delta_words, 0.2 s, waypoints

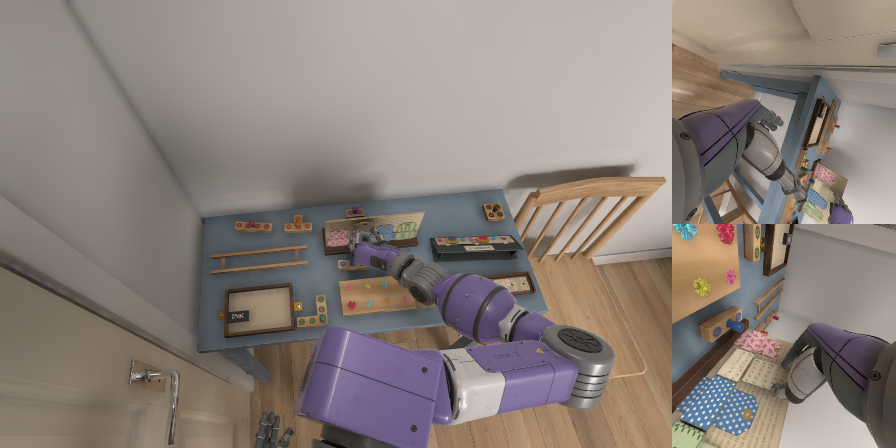R 72 852 444, -11 36 93, -99 0 -11, 18, tips 15 23 124, 15 67 125, 7 46 62, -10 43 56. L -121 914 22, 28 -14 95, 52 -81 -28, 96, tips 15 12 123, 21 -106 124, 4 -106 125, -13 -107 122. Base. Camera 979, 0 88 48, 100 0 0

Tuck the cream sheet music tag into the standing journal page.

R left 2 up 1 away 2 tipnear 1 tipleft 1 close 16t500506499i501494498m500500500r500500501 L right 0 tipaway 0 B500500500
